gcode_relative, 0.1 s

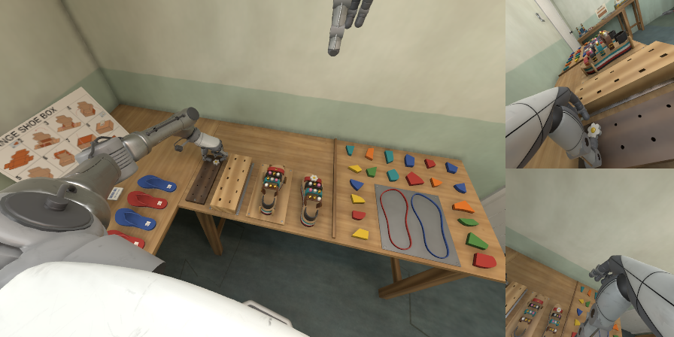R 546 70 623, 0 0 -100, 100 0 0, 104, tips 9 -10 133, 25 112 135, 7 113 135, -11 113 131. L 632 443 17, 3 -6 -100, -42 91 -6, 22, tips 15 -24 122, 17 -77 123, 7 -47 80, -11 -44 71. Base. Head 24 52. Camera 125 34 763, 56 25 -79, 41 -91 0

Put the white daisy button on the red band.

T2 G91 G1 X0.0 Y-0.1 Z-3.5 A0.0 B0.0 C0.0 S16.4
T2 M100 (thumb) -0.2 -1.6 0.0
T2 M100 (index) -0.2 1.6 0.0
